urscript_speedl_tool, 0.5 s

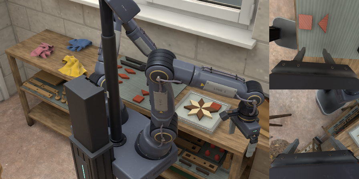R 366 872 836, -1 100 0, -29 0 96, 110. L 90 1095 1438, 0 100 0, 59 0 81, 61. Base. Camera 1174, -2 60 80, 100 3 0

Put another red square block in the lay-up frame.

speedl(in_tool([0.000, 0.001, 0.000, 0.00, 0.00, 0.00]), a=5) # right
rq_move(0) # right
speedl(in_tool([0.159, -0.072, 0.024, 0.00, 0.00, 0.00]), a=5) # left
rq_move(115) # left
set_base([0.000, 0.000, 0.000])
